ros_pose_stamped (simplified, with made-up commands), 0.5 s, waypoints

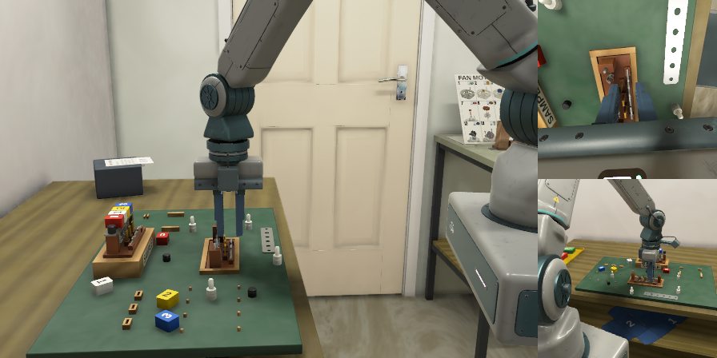R 540 -30 57, 0 0 -100, -98 -20 0, 21. Base. Camera 347 778 354, 15 -96 -25, -99 -15 0
pose: {position: {x: 0.5396, y: -0.0298, z: 0.0571}, orientation: {x: -0.776, y: 0.631, z: 0.001, w: 0.002}}
gripper: {position: 0.0205}
base: {forward: 0.0000, left: 0.0000, turn_left: 0.000}

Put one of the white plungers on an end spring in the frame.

pose: {position: {x: 0.4612, y: 0.0057, z: 0.0801}, orientation: {x: -0.779, y: 0.628, z: 0.001, w: 0.002}}
gripper: {position: 0.0204}
